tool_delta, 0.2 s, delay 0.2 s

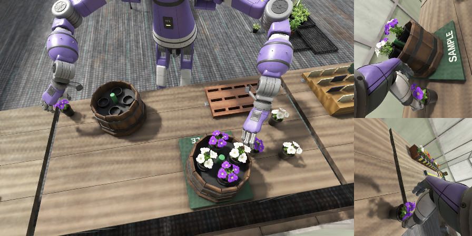R -596 711 514, -28 93 25, -66 0 -75, 78, tips 15 0 124, 21 93 126, 4 94 125, -12 94 122. L 301 708 326, 28 93 -25, 66 0 75, 78, tips 15 -1 125, 21 -93 126, 4 -94 125, -12 -94 121. Base. Camera 838, -2 86 51, 100 3 0

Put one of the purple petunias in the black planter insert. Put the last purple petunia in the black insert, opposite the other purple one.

R501501549500500500499t500500501i500500499m500500500r500500500 L500501551500500500501t500499500i500500500m500500500r500500500 B500500500
